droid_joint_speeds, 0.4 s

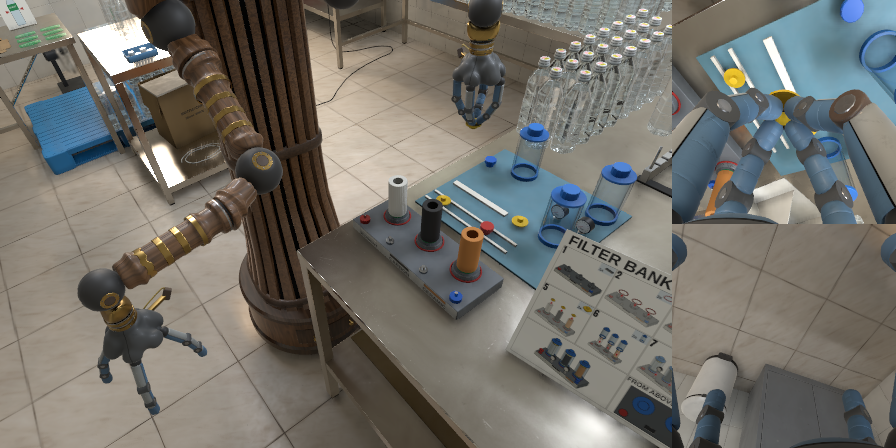R joints -16 58 89 88 -57 -89 -61, 625 -553 -7, 0 0 -100, 99 -17 0, 195, tips 0 -110 179, 109 0 179, 0 109 179, -109 0 179. L joints 93 90 -92 134 86 -86 -16, 463 448 245, 7 -1 -100, -54 84 -4, 10, tips 0 14 178, 15 0 178, 0 -15 179, -15 0 179. Torso joints 444. Base. Camera 1322 -325 924, -68 26 -69, 43 90 -8

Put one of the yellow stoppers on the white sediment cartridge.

[-0.01, 0.02, -0.02, 0.03, -0.02, -0.03, -0.02, 0.00, 0.000, 0.000, 0.000, 0.000, 0.000, 0.000, 0.000, 0.000, 0.000, 0.000, 0.000, 0.000, -0.63, 0.00, 0.00, 0.14, -0.04, -0.04, 0.77, 1.00, 0.000, 0.000, 0.000, 0.000, 0.000, 0.000, 0.000, 0.000, 0.000, 0.000, 0.000, 0.000, -0.022, 0.000, 0.000, 0.000]
